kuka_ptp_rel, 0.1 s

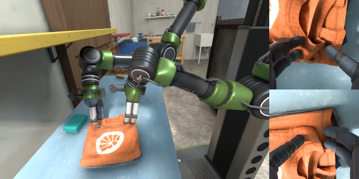R joints -19 32 69 37 -85 116, 628 39 68, -2 1 -100, -8 -100 -1, 29, tips 0 -24 145, 12 23 147, -12 23 147. L joints -13 4 111 36 -92 104, 513 59 78, 25 -1 -97, -5 -100 0, 36, tips 0 27 146, 12 -26 147, -12 -26 146. Torso joints 618. Base. Camera 539 473 389, -13 -89 -43, -98 17 -6

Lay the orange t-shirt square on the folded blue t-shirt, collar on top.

R: GRIP(23.5)
R: SET_thumb({thumb_x 0.0, thumb_y 4.6, thumb_z 0.2})
R: SET_index({index_x 0.0, index_y -5.9, index_z 0.0})
R: SET_middle({middle_x 0.0, middle_y -5.6, middle_z 0.0})
L: GRIP(29.5)
L: SET_thumb({thumb_x 0.0, thumb_y -6.1, thumb_z 0.0})
L: SET_index({index_x 0.0, index_y 4.8, index_z 0.1})
L: SET_middle({middle_x 0.0, middle_y 4.1, middle_z 0.0})
